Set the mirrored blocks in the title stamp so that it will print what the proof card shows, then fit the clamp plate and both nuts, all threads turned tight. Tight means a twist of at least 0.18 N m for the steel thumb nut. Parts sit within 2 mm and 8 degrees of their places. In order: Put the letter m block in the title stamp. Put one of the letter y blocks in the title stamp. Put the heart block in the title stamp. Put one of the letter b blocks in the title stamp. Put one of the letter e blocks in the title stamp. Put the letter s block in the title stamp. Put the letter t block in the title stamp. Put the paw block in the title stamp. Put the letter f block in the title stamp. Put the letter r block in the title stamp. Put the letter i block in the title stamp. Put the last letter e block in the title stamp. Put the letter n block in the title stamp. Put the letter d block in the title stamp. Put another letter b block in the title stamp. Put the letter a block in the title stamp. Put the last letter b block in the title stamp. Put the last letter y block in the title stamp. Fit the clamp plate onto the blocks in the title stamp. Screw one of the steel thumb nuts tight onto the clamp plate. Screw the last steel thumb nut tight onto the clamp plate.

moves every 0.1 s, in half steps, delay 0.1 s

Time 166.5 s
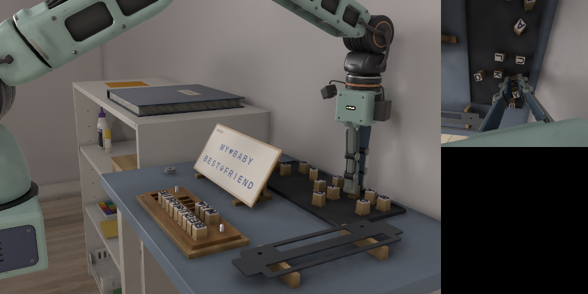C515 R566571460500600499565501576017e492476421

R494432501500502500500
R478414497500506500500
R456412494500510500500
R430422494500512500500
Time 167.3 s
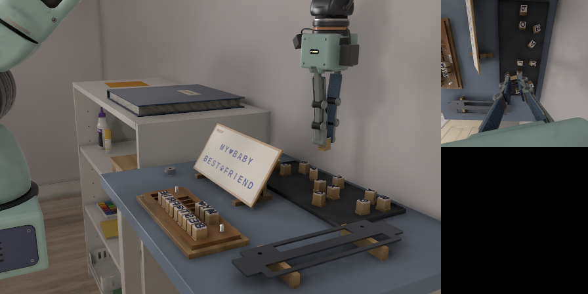C515 R544545458501600500573499568017e469448414

R392484488499510502500
R394492490499512502500
R391498490499512502500
R391504490501512503500
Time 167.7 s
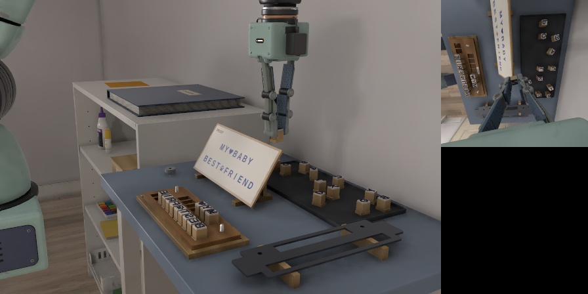C515 R521542455501600500579499562017e450437410

R391508490501512503500
R394514490498512503500
R392520488499512502500
R398528490499510502500
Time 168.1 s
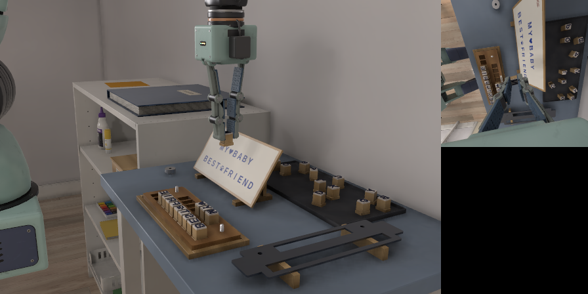C515 R497544452501600499584499554017e433432407

R401538490501510503500
R410554491501512503500
R426566492499512502500
R453572495
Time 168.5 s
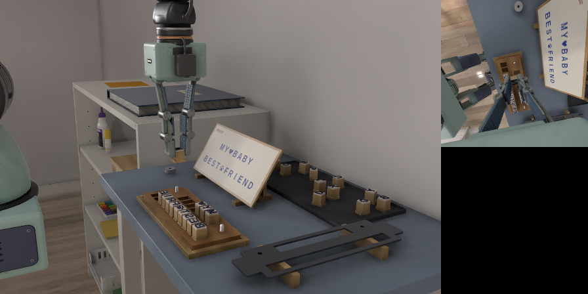C515 R477554450501600500588499547017e425431405

R479570498502502501500
R494548501502502501500
R498524499
R500510500
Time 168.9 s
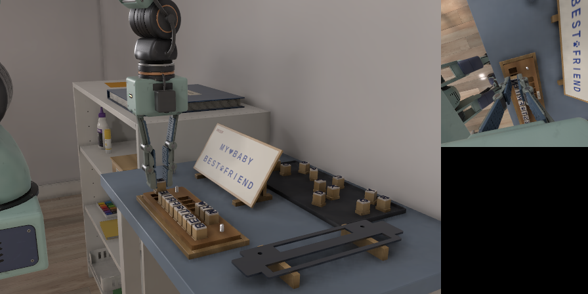C515 R472567450500600499590500545017e432432408

hold
hold
hold
R501502498
R501504498
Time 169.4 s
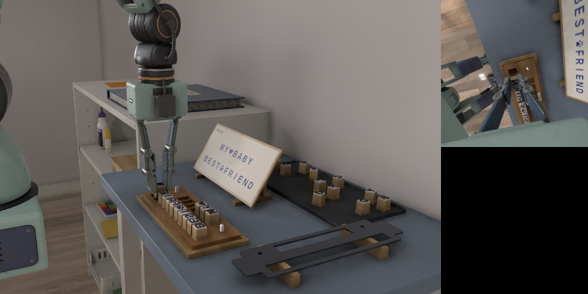C515 R472568450500600500590500545017e433432408

R501508498
R500508500
R500508500
R500508500
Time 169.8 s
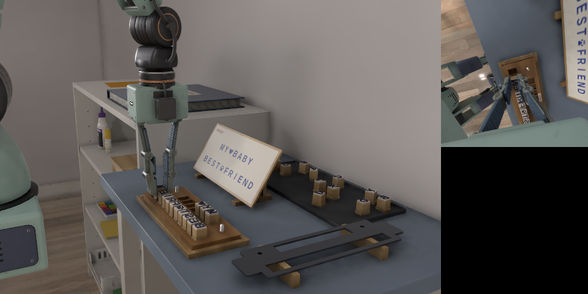C515 R473569450500600500590500545017e434432409

R500506500
hold
hold
R500500500500500500510
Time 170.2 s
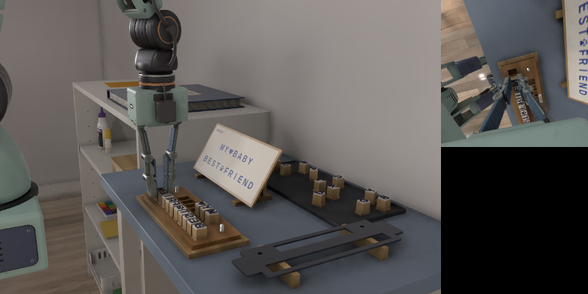C515 R473570449500600500590500545017e435433409

R500500500500500500508
hold
hold
R504484501500504500500
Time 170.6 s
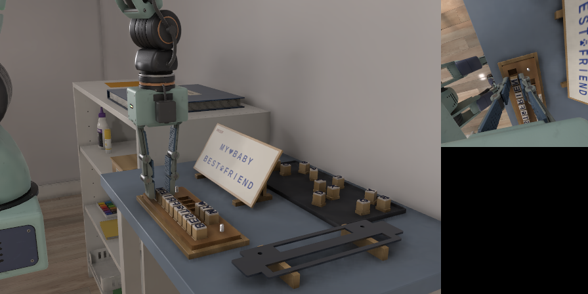C515 R473570449500600499590500545025e435433409

R514456500500510500500
R533440501500518500500
R558442500500528500500
R577448501500534500500
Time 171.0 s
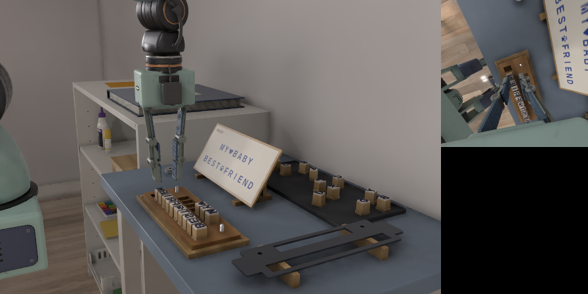C515 R479559450500600500595500532025e430431407

R584454501500536500500
R585458499500536500500
R588462498498536499500
R589466499498536499500
